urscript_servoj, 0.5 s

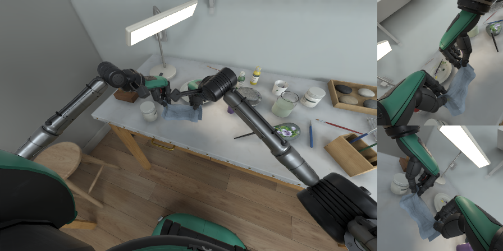R joints 52 3 -54 93 21 -73 28, 524 143 111, 9 11 -99, 82 56 14, 0, tips 16 35 125, 22 51 126, 3 50 126, -12 46 122, -27 49 109. L joints 18 54 -9 116 59 -61 2, 513 253 110, 10 -10 -99, -89 43 -14, 1, tips 16 -35 125, 24 -51 126, 4 -52 126, -12 -48 122, -27 -49 109. Torso joints 215. Base. Camera 145 25 506, 56 22 -80, 30 -95 -5
servoj([0.9104, 0.0587, -0.9434, 1.6187, 0.3587, -1.2657, 0.4812]) # right
rq_move(254) # right
set_thumb([0.016, 0.035, 0.125]) # right
set_index([0.022, 0.051, 0.126]) # right
set_middle([0.003, 0.050, 0.126]) # right
set_ring([-0.012, 0.046, 0.122]) # right
set_little([-0.027, 0.049, 0.109]) # right
servoj([0.3069, 0.9361, -0.1495, 2.0269, 1.0339, -1.0711, 0.0271]) # left
rq_move(252) # left
set_thumb([0.016, -0.035, 0.125]) # left
set_index([0.024, -0.051, 0.126]) # left
set_middle([0.004, -0.052, 0.126]) # left
set_ring([-0.012, -0.048, 0.122]) # left
set_little([-0.027, -0.049, 0.109]) # left
set_torso([0.215])
set_base([0.000, 0.000, 0.0000])

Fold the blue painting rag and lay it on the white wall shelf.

servoj([1.0039, 0.2454, -0.8729, 1.9261, 0.3757, -1.3699, 0.4843]) # right
rq_move(255) # right
set_thumb([0.017, 0.057, 0.116]) # right
set_index([0.020, 0.037, 0.120]) # right
set_middle([0.004, 0.044, 0.122]) # right
set_ring([-0.012, 0.047, 0.122]) # right
set_little([-0.028, 0.049, 0.109]) # right
servoj([0.5269, 0.8692, -0.2213, 2.2118, 0.8668, -1.1677, 0.2014]) # left
rq_move(255) # left
set_thumb([0.017, -0.058, 0.116]) # left
set_index([0.020, -0.038, 0.120]) # left
set_middle([0.005, -0.044, 0.122]) # left
set_ring([-0.012, -0.047, 0.122]) # left
set_little([-0.028, -0.049, 0.109]) # left
set_base([0.000, 0.000, -0.0001])
